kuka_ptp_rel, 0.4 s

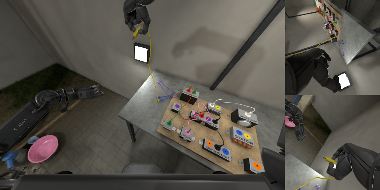R joints 129 26 -89 96 101 -70 19, 478 15 512, 23 -10 -97, 59 81 5, 1, tips 15 29 90, 15 48 92, 5 38 52, -8 36 47, -18 35 43. L joints -3 64 1 120 -81 41 73, 493 261 221, 86 -13 -50, 15 99 0, 32, tips 12 -9 91, 13 -70 92, 5 -37 62, -8 -34 56, -18 -33 49. Torso joints 820. Base. Head 0 50. Camera 130 2 621, 64 0 -77, 0 -100 0

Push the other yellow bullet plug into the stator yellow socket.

R: PTP_REL {A1 -0.09, A2 4.58, A3 4.69, A4 0.07, A5 1.13, A6 -0.65, A7 -18.76}
R: GRIP(0.0)
R: SET_thumb({thumb_x -1.0, thumb_y -0.4, thumb_z -0.7})
L: PTP_REL {A1 0.02, A2 0.01, A3 -0.03, A4 0.04, A5 -0.06, A6 -0.02, A7 0.07}
L: GRIP(32.3)
